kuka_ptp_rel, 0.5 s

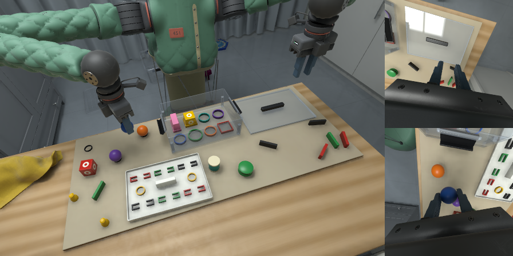R joints 115 61 -108 123 -79 87 -56, 630 -283 110, 0 -1 -100, 89 45 0, 38. L joints 124 62 -110 123 108 -90 63, 613 300 183, 0 0 -100, -8 100 0, 28. Torso joints 443. Camera 1120 -127 587, -66 7 -74, 19 98 -8

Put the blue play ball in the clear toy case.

R: PTP_REL {A1 0.71, A2 -12.60, A3 1.68, A4 -3.19, A5 3.89, A6 -2.59, A7 24.73}
R: GRIP(32.9)
L: PTP_REL {A1 0.00, A2 0.04, A3 -0.01, A4 0.08, A5 -0.04, A6 0.03, A7 0.04}
